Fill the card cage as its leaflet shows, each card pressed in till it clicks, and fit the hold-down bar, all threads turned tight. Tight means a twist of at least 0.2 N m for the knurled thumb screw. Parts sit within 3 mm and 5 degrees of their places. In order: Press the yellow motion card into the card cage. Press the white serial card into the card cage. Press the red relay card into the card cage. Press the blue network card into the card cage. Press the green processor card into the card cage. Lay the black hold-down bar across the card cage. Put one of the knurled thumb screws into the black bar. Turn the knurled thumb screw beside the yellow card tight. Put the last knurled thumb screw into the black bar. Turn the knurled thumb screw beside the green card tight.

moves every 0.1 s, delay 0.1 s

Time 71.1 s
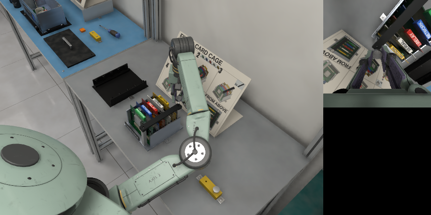C549 R516702438500600500401500517023e524677356

R500501494500499500500
R500503496
R500504499500500500500
R500505500
R500505500
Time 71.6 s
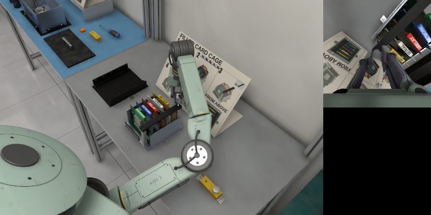C549 R516704436500600500401500517023e525678354

R500505500
R500505500
R500505500
R500505500
hold
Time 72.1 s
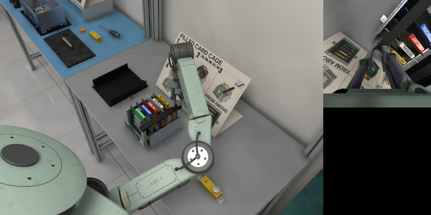C549 R516707436500600500401500516023e526679353

hold
R500501500500523500500
R500501500500546500500
R501501500500557499500e497486495
R501501500500558500500
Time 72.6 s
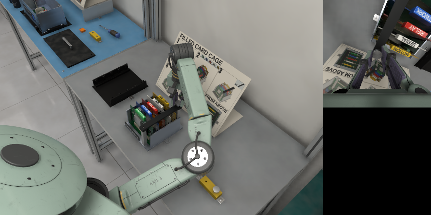C549 R515707436500600500417500556023e526678352

R501501500500558500500
R501501500500557500500
R501501500500557500500
R501501500499557500500
R501501500499557500500
